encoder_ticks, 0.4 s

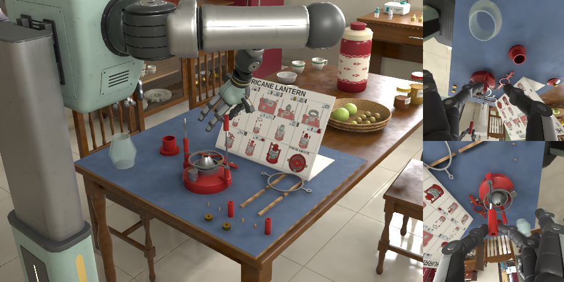R joints 90 49 -107 118 -49 -3 -8, 470 -101 280, 9 43 -90, -96 27 3, 11, tips 0 -16 144, 23 78 145, 0 13 146, -23 78 145. L joints 101 75 -121 123 -51 1 -25, 429 275 267, 13 -36 -93, 94 34 0, 33, tips 0 27 145, 23 -101 131, 0 -25 146, -23 -99 132. Torso joints 889. Base. Camera -575 -951 863, 68 59 -44, 65 -76 -3
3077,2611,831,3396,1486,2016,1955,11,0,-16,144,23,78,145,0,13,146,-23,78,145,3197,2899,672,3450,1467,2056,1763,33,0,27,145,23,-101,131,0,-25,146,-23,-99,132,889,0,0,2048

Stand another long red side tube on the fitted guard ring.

3063,2607,827,3386,1495,2008,1944,0,0,-4,139,23,78,145,0,-6,137,-23,78,145,3197,2899,672,3450,1467,2056,1763,33,0,27,145,23,-103,129,0,-25,146,-23,-102,129,889,0,0,2048
